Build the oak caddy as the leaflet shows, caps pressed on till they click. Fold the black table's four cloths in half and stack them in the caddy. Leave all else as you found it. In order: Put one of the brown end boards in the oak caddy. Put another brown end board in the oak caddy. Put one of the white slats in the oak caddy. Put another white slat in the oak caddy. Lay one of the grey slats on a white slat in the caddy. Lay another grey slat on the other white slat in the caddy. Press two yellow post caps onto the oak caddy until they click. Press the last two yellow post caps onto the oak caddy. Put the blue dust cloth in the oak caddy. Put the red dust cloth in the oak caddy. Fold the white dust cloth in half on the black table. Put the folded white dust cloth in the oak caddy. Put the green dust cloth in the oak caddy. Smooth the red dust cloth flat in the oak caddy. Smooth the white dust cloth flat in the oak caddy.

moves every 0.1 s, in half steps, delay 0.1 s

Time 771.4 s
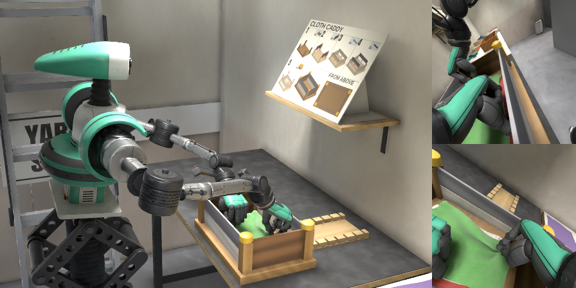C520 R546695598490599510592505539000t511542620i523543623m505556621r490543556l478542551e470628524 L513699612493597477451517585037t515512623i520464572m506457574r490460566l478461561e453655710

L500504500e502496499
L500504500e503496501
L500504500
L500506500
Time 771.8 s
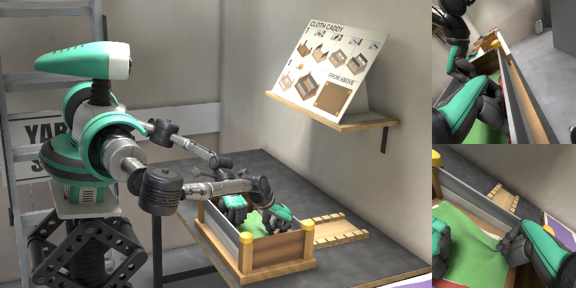C520 R546695598490599510592505539000t511542620i523543623m505556621r490543556l478542551e470628524 L513700612493597477451517585037t515512623i520464572m506457574r490460566l478461561e453654710

L500504500
L498504501
L500500500
hold
L500500500
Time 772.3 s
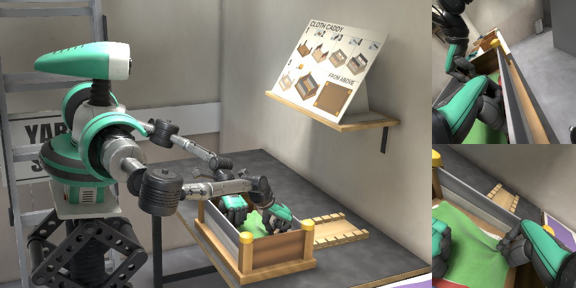C520 R546695597490599510592505539000t511542620i523543623m505556621r490543556l478542551e470628524 L513701612493597477451517585037t515512623i520464572m506457574r490460566l478461561e454654710

hold
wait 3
L498500501
L497500504
L498500505
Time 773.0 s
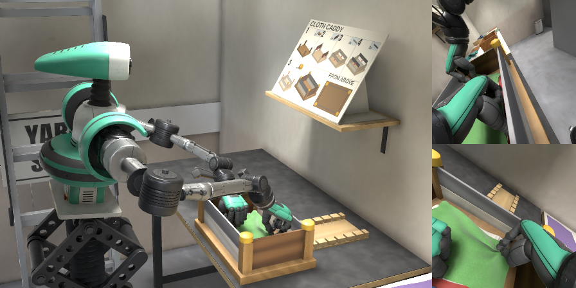C520 R546695598490599510592505539000t511542620i523543623m505556621r490543556l478542551e470628524 L513701612493597477451517585037t515512623i520464572m506457574r490460566l478461561e453654710

L497500506
L495502507
L496502509
L496500509
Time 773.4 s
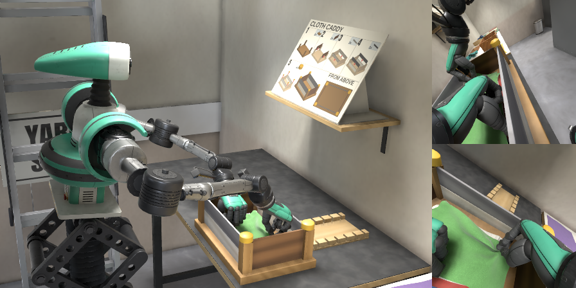C520 R546695598490599510592505539000t511542620i523543623m505556621r490543556l478542551e470628524 L512701613493597477451517585036t515511623i520464572m506457574r490460566l478461561e453655711

L496500509
L496500509
L496502509
L496502509
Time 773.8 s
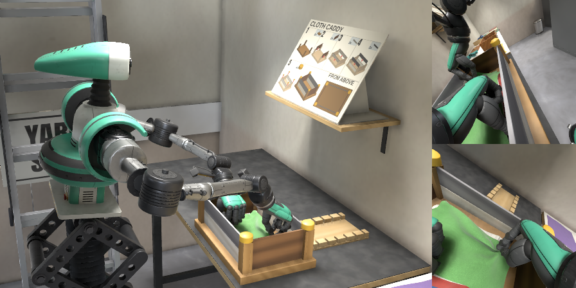C520 R546695597490599510592505539000t511542620i523543623m505556621r490543556l478542551e470628524 L511701615493597477451517585035t515511623i520464572m506457574r490460566l478461561e452655713

L496500509
L498500508
L497500506
L497500504
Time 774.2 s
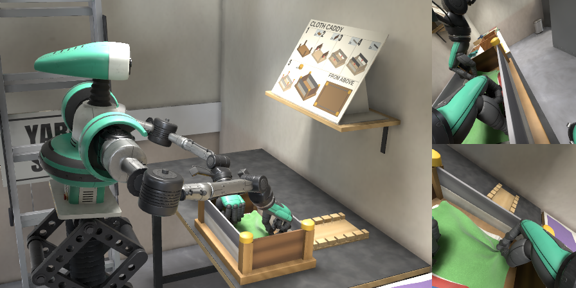C520 R546695598490599510592505539000t511542620i523543623m505556621r490543556l478542551e470628524 L511701617493597477451517585035t516511623i520464572m506457574r490460566l478461561e451655715

L499502503
L499502503
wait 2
L500496500
L500490500
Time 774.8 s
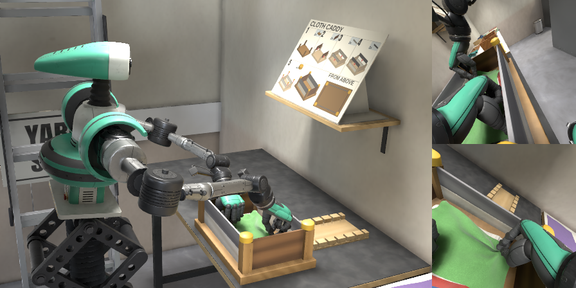C520 R546695597490599510592505539000t511542620i523543623m505556621r490543556l478542551e470628524 L510701617493597477451517585035t516510624i520464572m506457574r490460566l478461561e451655715

L501484497
L503478496
L504474495
L504472495
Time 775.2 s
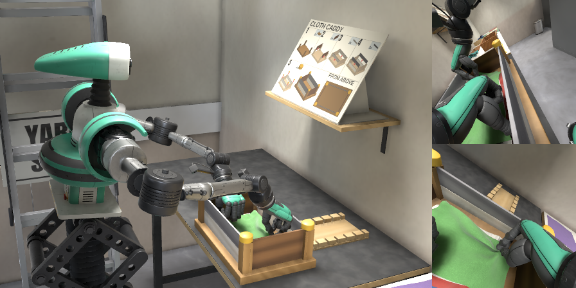C520 R546695598490599510592505539000t511542620i523543623m505556621r490543556l478542551e470628524 L511698617493597477451517585036t515512623i520464572m506457574r490460566l478461561e452654715

L507474496499500498500
L512474498
L518478499501498497500
L523484501500496496500
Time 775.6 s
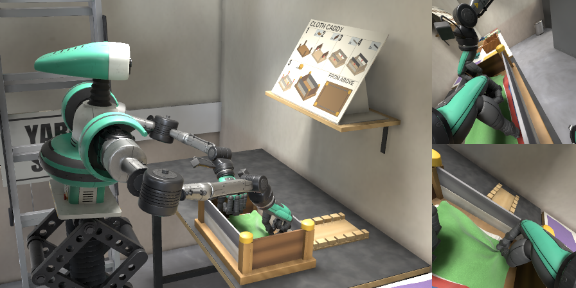C520 R546695598490599510592505539000t511542620i523543623m505556621r490543556l478542551e470628524 L513693616494597477451518585036t515512623i520464572m506457574r490460566l478461561e453652714

L524488502500496496500
L524488502502496495500
L525490504502494495500
L525492504502494495500
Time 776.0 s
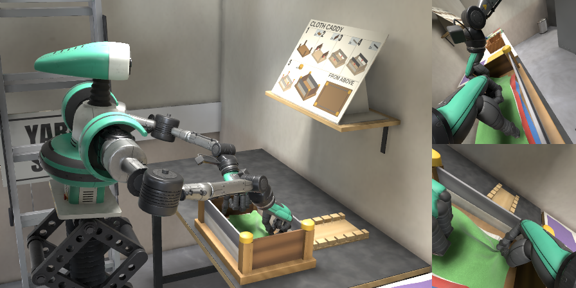C520 R546695598490599510592505539000t511542620i523543623m505556621r490543556l478542551e470628524 L518690617498597477449519584036t515512623i520464572m506457574r490460566l478461561e454650713

L526496506
L527498508500496496500
L525502509502494495500
L525504509502496495500
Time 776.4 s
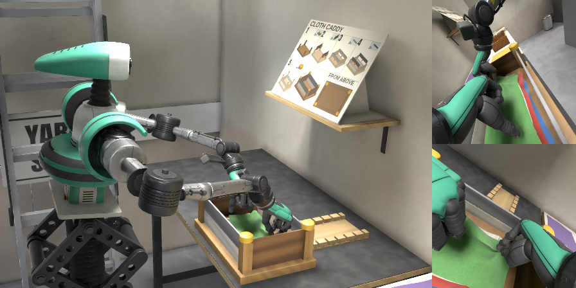C520 R546695597490599510592505539000t511542620i523543623m505556621r490543556l478542551e470628524 L524689618501597477447520582036t515512623i520464572m506457574r490460566l478461561e455649711

L525504509502496495500e504492495
L523502508503496496500
L521502509503496496500
L518502508501496497500
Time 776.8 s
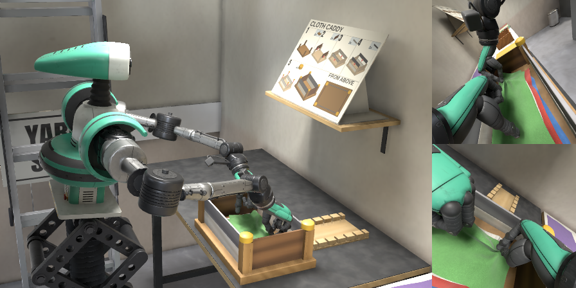C520 R546695598490599510592505539000t511542620i523543623m505556621r490543556l478542551e470628524 L530689620505598479445520581036t515512623i520464572m506457574r490460566l478461561e456648710

L513502507
L508500502501498497500
hold
hold
